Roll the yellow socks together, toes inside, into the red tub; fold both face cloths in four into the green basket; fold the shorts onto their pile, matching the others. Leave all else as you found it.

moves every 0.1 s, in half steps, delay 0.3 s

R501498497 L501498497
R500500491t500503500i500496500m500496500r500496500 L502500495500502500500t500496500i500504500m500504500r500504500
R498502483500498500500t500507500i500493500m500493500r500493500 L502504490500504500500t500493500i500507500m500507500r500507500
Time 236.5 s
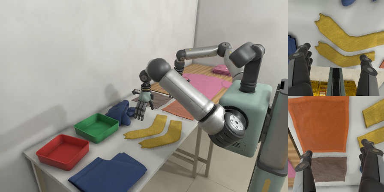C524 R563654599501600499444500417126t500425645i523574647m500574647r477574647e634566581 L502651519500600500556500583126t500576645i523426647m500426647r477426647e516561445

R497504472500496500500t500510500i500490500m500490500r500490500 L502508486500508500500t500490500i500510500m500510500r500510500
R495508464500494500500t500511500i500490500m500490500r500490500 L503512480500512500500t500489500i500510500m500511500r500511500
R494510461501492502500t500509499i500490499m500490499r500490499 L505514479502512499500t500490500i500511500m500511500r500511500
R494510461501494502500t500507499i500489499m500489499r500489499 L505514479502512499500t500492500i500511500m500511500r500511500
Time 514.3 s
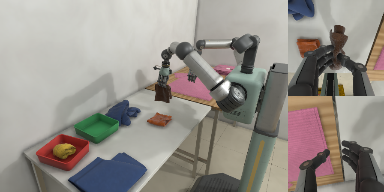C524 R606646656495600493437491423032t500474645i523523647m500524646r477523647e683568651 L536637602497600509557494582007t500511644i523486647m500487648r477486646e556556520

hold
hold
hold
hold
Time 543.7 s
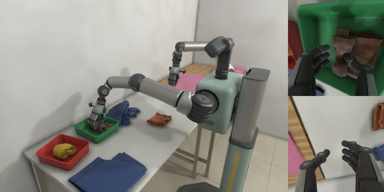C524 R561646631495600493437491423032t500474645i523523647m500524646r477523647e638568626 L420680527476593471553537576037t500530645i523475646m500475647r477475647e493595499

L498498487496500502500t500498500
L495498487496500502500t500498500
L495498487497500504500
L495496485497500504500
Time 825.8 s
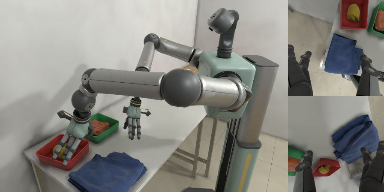C524 R481656475477594473536483408126t500426646i523603629m500574647r477602629e513550556 L435626408473593523540489591126t500575644i523398629m500426647r477397629e525547365

R536512522504472507500e506496521 L515474499499496503500
R536510522504474507500e506496517 L515476499
R536510522504474507500e505502520 L517476498501498502500
R535512520504472507500e505502520 L517476498501496502500
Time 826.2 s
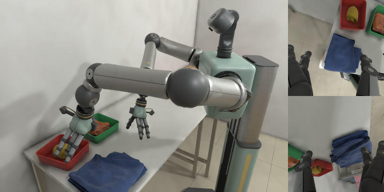C524 R488659479478593471556488418126t500425645i523603629m500574647r477602629e514550562 L438621407471593523538489592126t500576645i523398629m500426647r477397629e529546362

R532512520503474505500 L515478499
R520506512502484504500 L509486500
hold
hold
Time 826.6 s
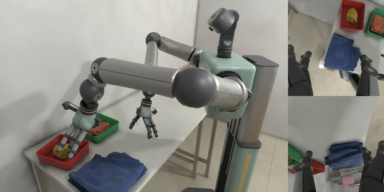C524 R496662484479593469572493431126t500425645i523603629m500574647r477602629e516549566 L441616407469592522535489593126t500576645i523398629m500426647r477397629e532545359

R501498502
hold
hold
hold
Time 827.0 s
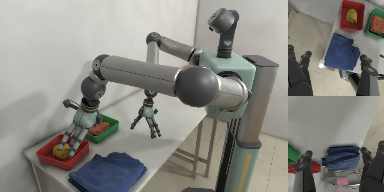C524 R498663485480593468577495437126t500425645i523603629m500574647r477602629e516549567 L442614406469592522535489593126t500576645i523398629m500426647r477397629e533544359

R501500502
hold
hold
hold
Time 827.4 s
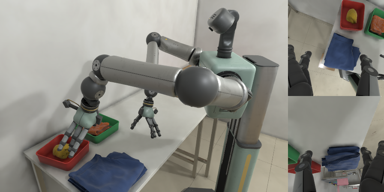C524 R498663485480593468577495437126t500425645i523603629m500574647r477602629e516549568 L442614406469592522535489593126t500576645i523398629m500426647r477397629e533544359

hold
hold
hold
hold
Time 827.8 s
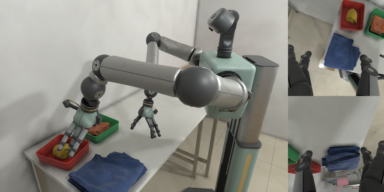C524 R498663485480593468577495437126t500425645i523603629m500574647r477602629e516549567 L442614406469592522535489593126t500576645i523398629m500426647r477397629e533544359

done
